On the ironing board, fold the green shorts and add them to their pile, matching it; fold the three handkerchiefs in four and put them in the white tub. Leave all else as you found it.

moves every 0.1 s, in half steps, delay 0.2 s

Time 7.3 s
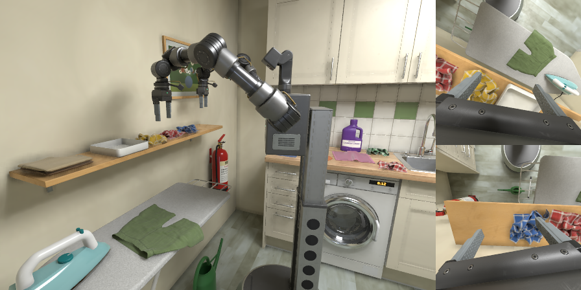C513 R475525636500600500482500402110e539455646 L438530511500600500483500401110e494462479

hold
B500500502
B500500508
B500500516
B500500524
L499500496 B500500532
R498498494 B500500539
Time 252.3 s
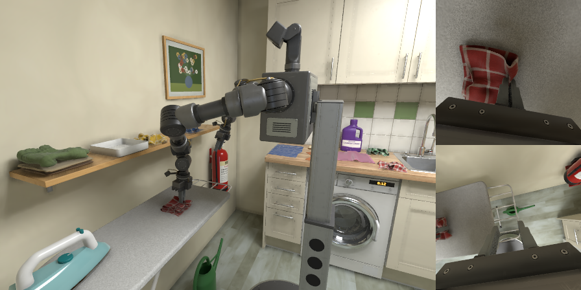C513 R498589596467594512542503591040e540494637 L453635518490599503546502589003e457524470

L499428488503498508500
L497424482503498508500
L495420479501498509500
L493414473501498509500
L494408470503498508500
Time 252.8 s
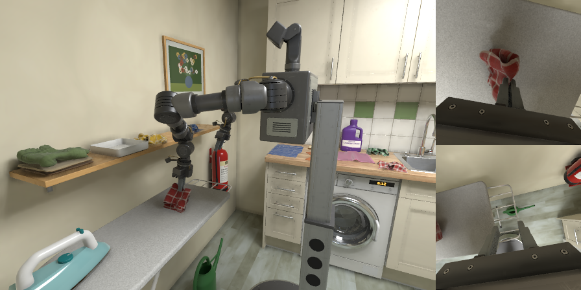C513 R498589596467594512542504591040e540494637 L452616515483598504544504590003e454509463

L492406469503496508500e499426457
L491408467503496508500
L494440477501498504500
hold
hold
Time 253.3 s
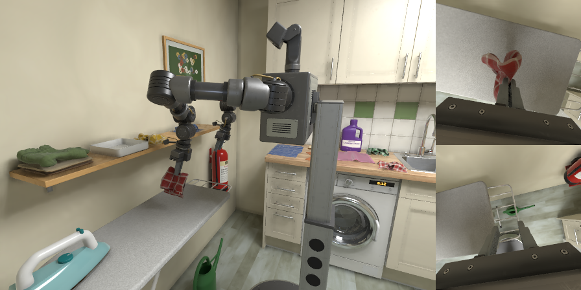C513 R498589596467594512542504591040e540494637 L450592507475596507542505591003e454493452

hold
hold
hold
hold
L500500497
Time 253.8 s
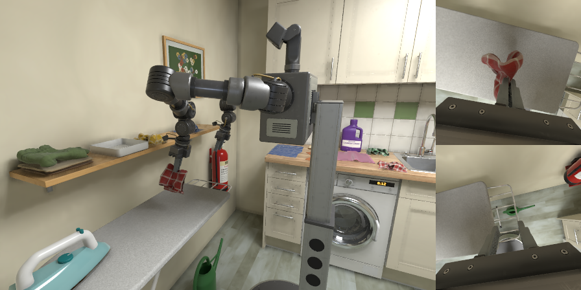C513 R498589596467594512542504591040e540494637 L450591507475597506542505591003e454493453

hold
hold
hold
hold
hold
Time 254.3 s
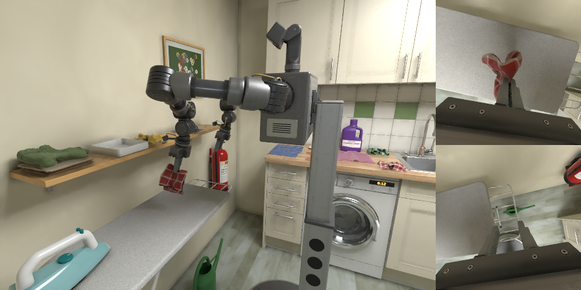C513 R498589596467594512542503591040e540494637 L450592506475597506542505591003e454493452

hold
hold
hold
hold
hold
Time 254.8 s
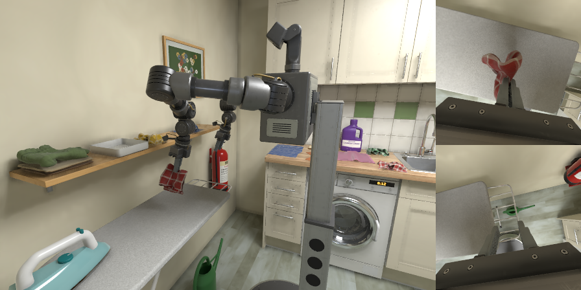C513 R498589596467594512542503591040e540494637 L450591506475597506542505591003e454493452

hold
hold
hold
L496476491499514506500
L490450483497526510500
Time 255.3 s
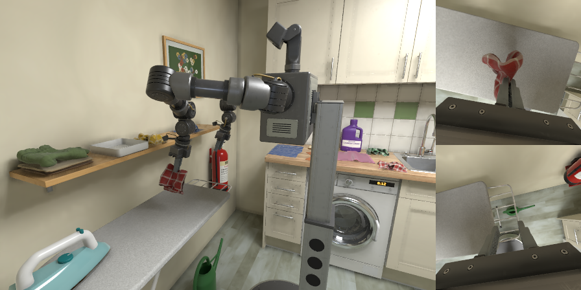C513 R498589596467594512542503591040e540494637 L450591506475597506542505591003e454493452

L489440478495530511500
L488440476494532512500
L488442479494532512500
L487444482494530509500e511458463
L485446482494530509500e513464459
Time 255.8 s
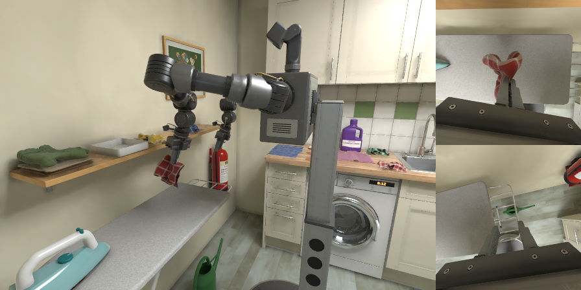C513 R498589596467594512542503591040e540494637 L447577501467594510564514576003e456483443

L485448482495532511500e513468456
L486450480495532511500
L486448480495530511500
L486450483495530511500
L485452486494530512500
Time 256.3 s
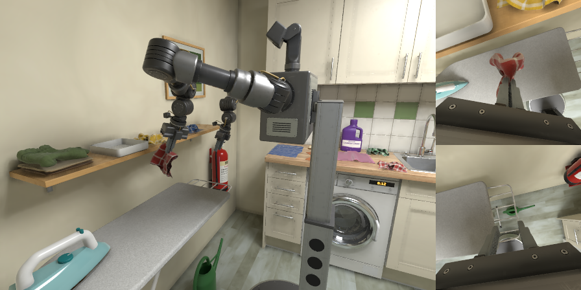C513 R498589596467594512542503591040e540494637 L444563496462591516581524554003e460474431

L484452484492530513500
L484452484490528514500
L485452486489526515500
L484452487489526515500
L482452488489526515500e518478477
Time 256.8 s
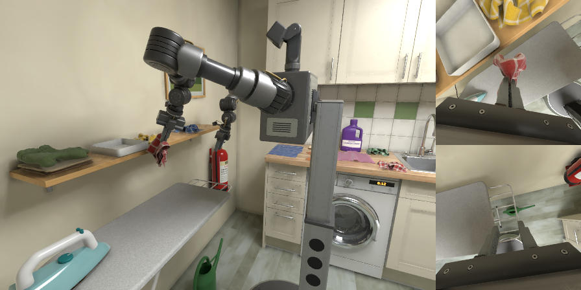C513 R498589596467594512542503591040e540494637 L439550492456588520588538528003e465470421

L480454489489526515500e518480477
L479456491489526515500e515486477
L476458490489526515500e514492475
L474462491489526515500
L473466492489526515500
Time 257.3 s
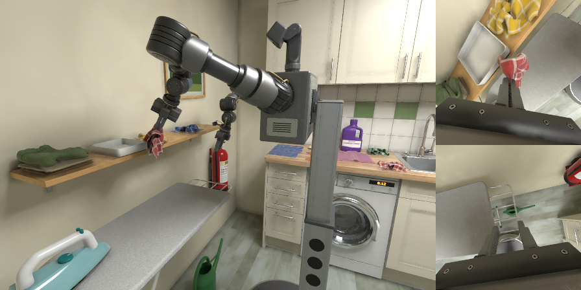C513 R498589596467594512542504591040e540494637 L434538489449583522586552501003e469466415

L468468493490526517500
L465472495490524517500
L445476502493520517500
L425480511495516518500
L410484522497514520500e488512511
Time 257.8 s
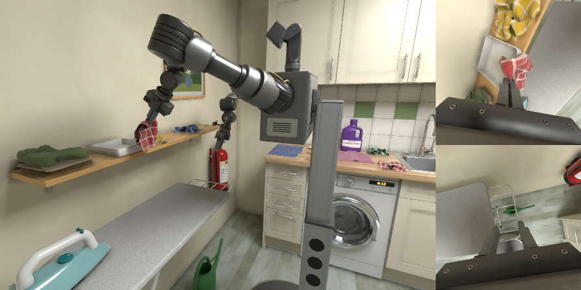C513 R498589596467594512542503591040e540494637 L424529488443578527575563478003e471467410

L403490529497514520500e483510522
L411494534498508514500
L427500535
L435504536
L438508534502500503500
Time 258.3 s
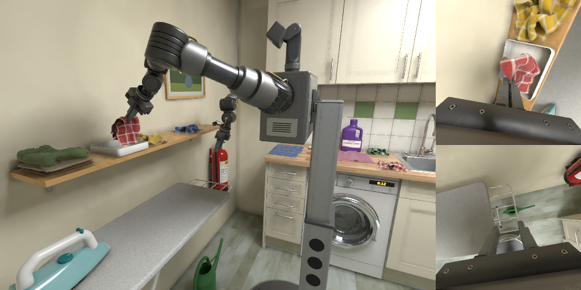C513 R498589596467594512542503591040e540494637 L401527494436571530564571469003e466470417

L443514530
L448516527
L468512518501500502500
hold
hold
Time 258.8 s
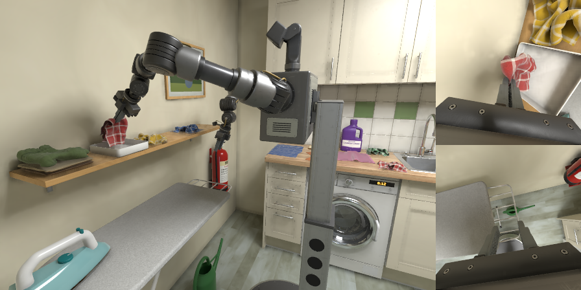C513 R498589596467594512542503591040e540494637 L386530502435570531563572470003e461473427

hold
L502498499
hold
hold
L498500501
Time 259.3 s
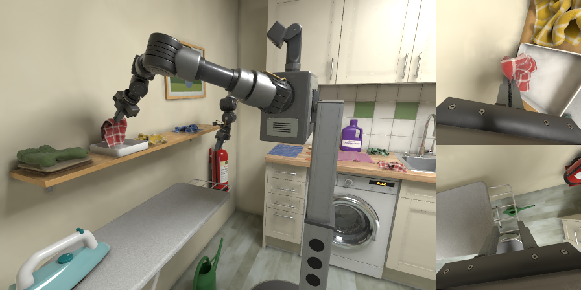C513 R498589596467594512542503591040e540494637 L387530501435569531563572470003e461473427

L500498500
hold
L502498499
hold
hold
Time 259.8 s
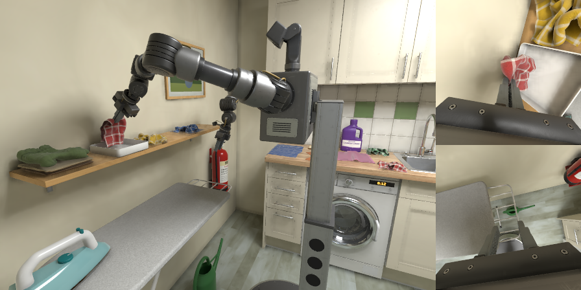C513 R498589596467594512542503591040e540494637 L386530501435569531563572470003e461473427

hold
hold
hold
hold
L481504511
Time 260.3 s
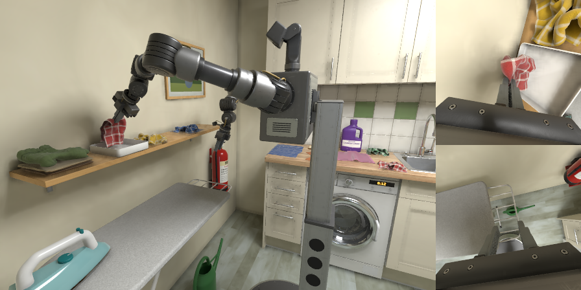C513 R498589596467594512542503591040e540494637 L386530501435569531563572470003e461473427

L462510519
L463514521
L478514513
L495514503
L509514496499500498500
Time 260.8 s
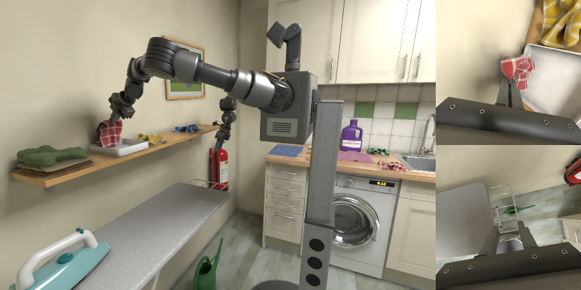C513 R498589596467594512542503591040e540494637 L379533505435570531563572470003e459475433

L519516489
L524516488499500498500
L525518487498500494500
L528518488496500491500
L531520485495500489500
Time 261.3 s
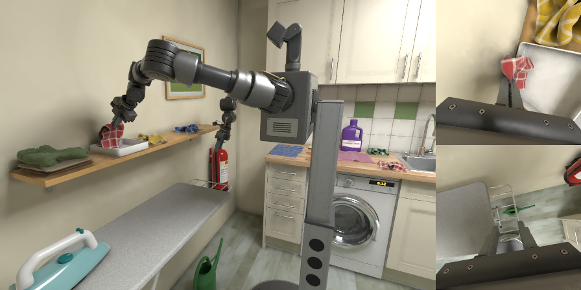C513 R498589596467594512542503591040e540494637 L384537503437572530565570469003e459477430

L533522484495500489500e504492492
L533526484494500487500
L531532485492500486500
L527536486492500486500
L522538489492500486500
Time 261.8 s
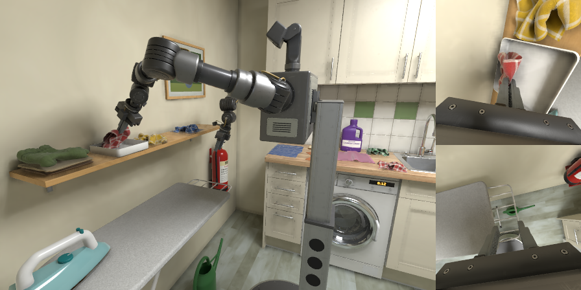C513 R498589596467594512542503591040e540494637 L392544499445580526572561466003e460476429

L519536492492500486500
L516534491492500486500
L514532492494500487500
L513528494495500489500
L508518497497500492500
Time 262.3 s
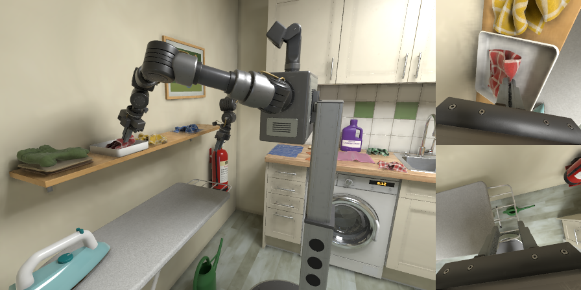C513 R498589596467594512542503591040e540494637 L397554496456587521579549462003e459478431

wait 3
L500498500
hold
L500498500
hold
hold
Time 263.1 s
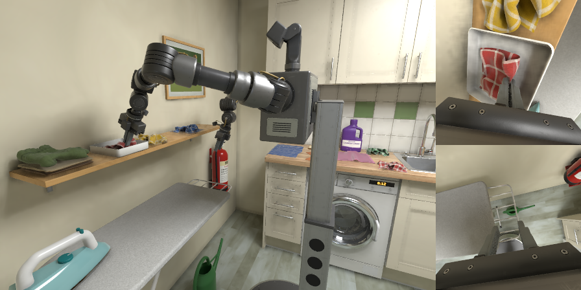C513 R498589596467594512542503591040e540494637 L398556496459589519580545462003e458479432

hold
L498510501498500497500
L495520503496500491500
L493520505495500489500
L493514505495500489509
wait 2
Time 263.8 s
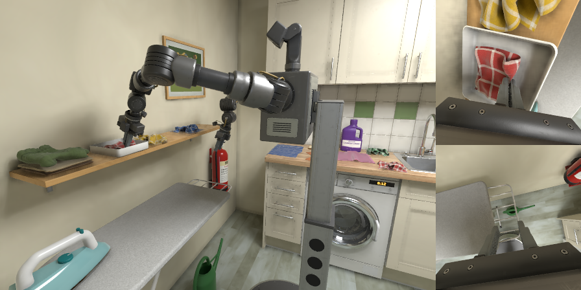C513 R498589596467594512542503591040e540494637 L397559497464592517583539460003e457480438

hold
L500498497500500500506
hold
L500496500
hold
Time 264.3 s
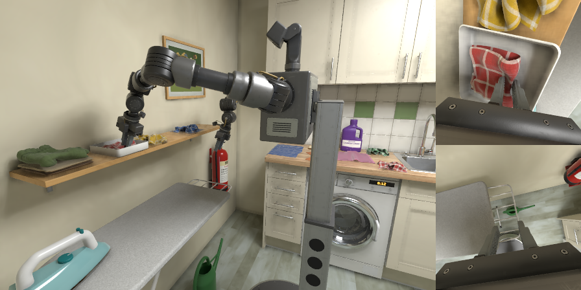C513 R498589596467594512542503591040e540494637 L397560496466593516584537460018e457480439

hold
hold
L500500500
hold
L504494499501500502500
